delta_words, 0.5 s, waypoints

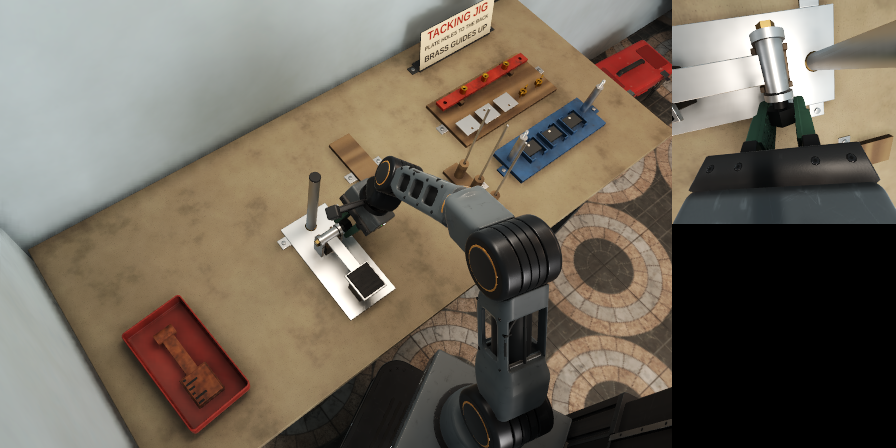R 106 1037 552, -41 91 -4, -59 -23 78, 25. Base. Camera 1088, 7 88 47, 100 -8 0

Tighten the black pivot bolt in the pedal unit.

R right 4 near 4 tipnear 39 ccw 1 tipright 31 open 13 B500500500
